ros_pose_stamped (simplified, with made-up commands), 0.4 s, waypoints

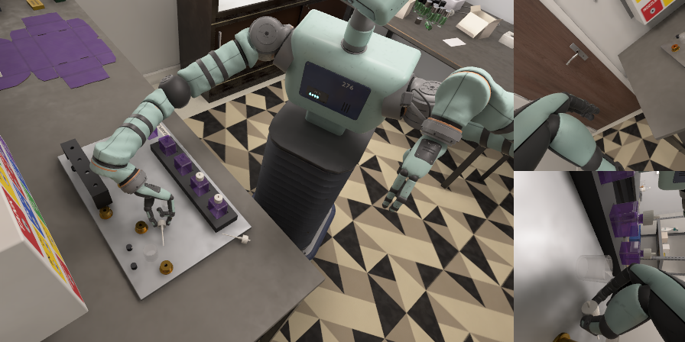R 609 -210 28, 43 40 -81, -69 73 -1, 9, tips 13 22 105, 13 52 106, 6 36 62. L 413 227 311, 0 0 -100, -100 0 0, 81, tips 13 10 103, 18 -89 104, 3 -90 105. Base. Camera 905 119 784, -60 -22 -77, -49 86 14
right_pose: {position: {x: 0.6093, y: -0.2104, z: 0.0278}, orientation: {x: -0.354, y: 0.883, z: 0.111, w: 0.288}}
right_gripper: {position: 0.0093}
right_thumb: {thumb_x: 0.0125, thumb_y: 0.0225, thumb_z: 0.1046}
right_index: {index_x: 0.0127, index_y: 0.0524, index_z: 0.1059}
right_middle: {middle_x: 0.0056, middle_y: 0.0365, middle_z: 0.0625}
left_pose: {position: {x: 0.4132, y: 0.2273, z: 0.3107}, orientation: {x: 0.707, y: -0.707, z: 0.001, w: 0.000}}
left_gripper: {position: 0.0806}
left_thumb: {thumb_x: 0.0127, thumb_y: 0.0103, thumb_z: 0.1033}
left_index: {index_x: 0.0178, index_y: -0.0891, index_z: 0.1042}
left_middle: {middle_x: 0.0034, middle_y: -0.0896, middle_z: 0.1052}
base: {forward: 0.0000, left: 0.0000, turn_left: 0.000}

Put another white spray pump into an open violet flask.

right_pose: {position: {x: 0.6088, y: -0.2105, z: 0.0428}, orientation: {x: -0.354, y: 0.885, z: 0.112, w: 0.281}}
right_gripper: {position: 0.0000}
right_thumb: {thumb_x: 0.0135, thumb_y: 0.0338, thumb_z: 0.1012}
right_index: {index_x: 0.0147, index_y: 0.0414, index_z: 0.1019}
right_middle: {middle_x: 0.0057, middle_y: 0.0366, middle_z: 0.0578}
left_pose: {position: {x: 0.4135, y: 0.2274, z: 0.3106}, orientation: {x: 0.707, y: -0.707, z: -0.001, w: 0.000}}
base: {forward: -0.0001, left: -0.0001, turn_left: 0.000}
